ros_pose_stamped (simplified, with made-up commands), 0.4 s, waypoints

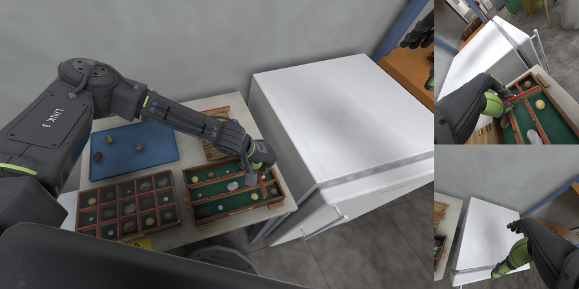R 471 -260 443, 0 0 -100, 100 0 0, 96, tips 15 -12 123, 21 106 124, 4 106 125, -13 107 122, -28 104 102. L 406 -55 72, 0 1 -100, -47 88 1, 0, tips 15 -37 124, 25 -51 126, 6 -54 125, -10 -42 59, -22 -41 54. Base. Head 12 56. Camera 93 12 658, 54 11 -83, 20 -98 0
right_pose: {position: {x: 0.4712, y: -0.2605, z: 0.4425}, orientation: {x: -0.707, y: -0.707, z: 0.000, w: 0.001}}
right_gripper: {position: 0.0960}
right_thumb: {thumb_x: 0.0149, thumb_y: -0.0120, thumb_z: 0.1231}
right_index: {index_x: 0.0211, index_y: 0.1056, index_z: 0.1242}
right_middle: {middle_x: 0.0039, middle_y: 0.1063, middle_z: 0.1253}
right_ring: {ring_x: -0.0126, ring_y: 0.1067, ring_z: 0.1216}
right_little: {little_x: -0.0282, little_y: 0.1044, little_z: 0.1022}
left_pose: {position: {x: 0.4062, y: -0.0552, z: 0.0723}, orientation: {x: 0.240, y: -0.971, z: -0.003, w: 0.000}}
left_gripper: {position: 0.0003}
left_thumb: {thumb_x: 0.0153, thumb_y: -0.0371, thumb_z: 0.1242}
left_index: {index_x: 0.0247, index_y: -0.0510, index_z: 0.1259}
left_middle: {middle_x: 0.0062, middle_y: -0.0539, middle_z: 0.1252}
left_ring: {ring_x: -0.0097, ring_y: -0.0417, ring_z: 0.0590}
left_little: {little_x: -0.0216, little_y: -0.0406, little_z: 0.0539}
base: {forward: 0.0000, left: 0.0000, turn_left: 0.000}
head: {pan: 0.204, tilt: 0.980}

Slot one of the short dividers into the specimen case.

right_pose: {position: {x: 0.4715, y: -0.2605, z: 0.4424}, orientation: {x: -0.707, y: -0.707, z: 0.000, w: 0.001}}
left_pose: {position: {x: 0.4062, y: -0.0541, z: 0.0672}, orientation: {x: 0.275, y: -0.961, z: 0.035, w: -0.002}}
left_gripper: {position: 0.0000}
left_thumb: {thumb_x: 0.0166, thumb_y: -0.0442, thumb_z: 0.1221}
left_index: {index_x: 0.0224, index_y: -0.0470, index_z: 0.1243}
left_middle: {middle_x: 0.0060, middle_y: -0.0520, middle_z: 0.1236}
left_ring: {ring_x: -0.0099, ring_y: -0.0410, ring_z: 0.0595}
left_little: {little_x: -0.0211, little_y: -0.0401, little_z: 0.0546}
base: {forward: 0.0001, left: 0.0002, turn_left: -0.001}
